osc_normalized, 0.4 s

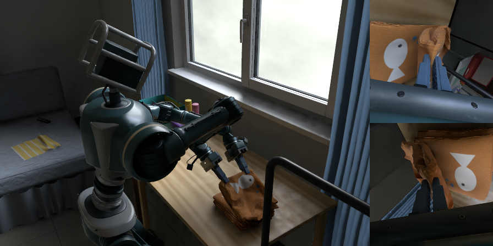R 400 -122 875, 25 -69 -68, 10 71 -69, 6. L 510 -122 876, -1 -74 -67, 1 -67 74, 6. Base. Camera -288 -1025 1674, 45 79 -42, 86 -51 -5

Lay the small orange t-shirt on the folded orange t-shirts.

[-0.003, 0.113, -0.151, 0.066, -0.005, 0.010, 1.00, 0.000, 0.110, -0.147, 0.063, 0.012, -0.006, 1.00, 0.000, 0.000, 0.000]
